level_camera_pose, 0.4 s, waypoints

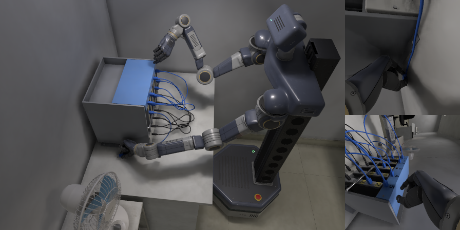R -103 870 1102, -74 67 -3, 0 -5 -100, 9, tips 15 30 124, 15 64 126, 7 43 74, -10 40 66, -21 39 59. L -289 1222 745, -71 68 -19, 27 2 -96, 3, tips 15 -34 124, 15 -61 127, 7 -44 74, -10 -40 66, -22 -39 59. Base. Camera 1234, -1 77 64, 100 2 0
R474718525426567497500495400009t500500500i500500500m500500500r500500500l500500500 L428805436429568481527502404003t500500500i500500500m500500500r500500500l500500500 B500500500

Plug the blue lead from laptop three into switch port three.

Rl499500499 L428806436429568481527501404000t502489496i503515495m500500497r500500497l501499498
